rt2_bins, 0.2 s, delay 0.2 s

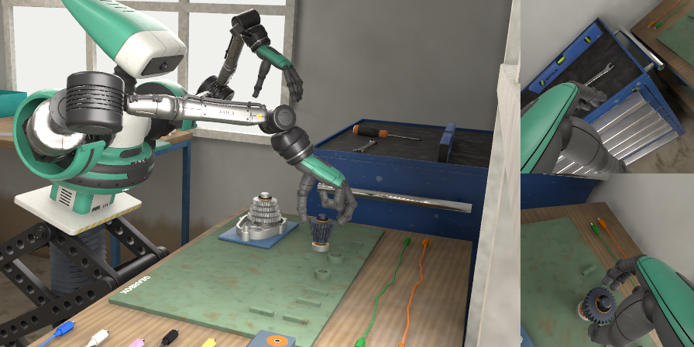R 656 -88 76, 0 1 -100, 89 46 0, 57, tips 15 11 124, 23 83 125, 6 83 125, -10 40 66, -21 39 60. L 379 330 266, 0 0 -100, -100 0 0, 96, tips 15 12 123, 21 -106 124, 4 -106 125, -13 -107 122, -28 -104 102. Base. Camera 962 -1169 422, -37 90 -23, 92 39 5

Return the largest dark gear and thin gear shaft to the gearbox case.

0 128 128 127 128 128 128 115 128 131 128 128 126 128 128 126 128 128 128 128 128 128 128 128 128 128 128 128 128 0 128 128 128 128 128 128 128 128 128 128 128 128 128 128 128 128 128 128
